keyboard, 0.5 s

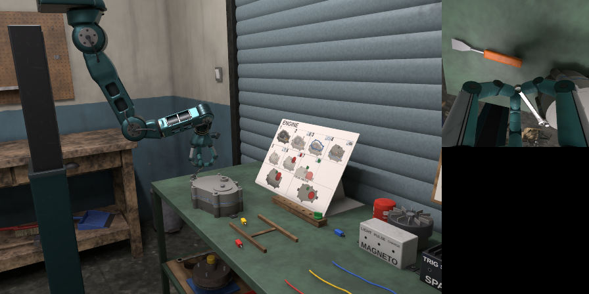R -100 424 1414, -4 100 0, 24 1 -97, 9, tips 0 -10 135, 17 10 136, -8 4 137. Base. Camera 520, -1 24 97, 100 5 0

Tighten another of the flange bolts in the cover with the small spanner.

> s10 x9 index -1 0 0
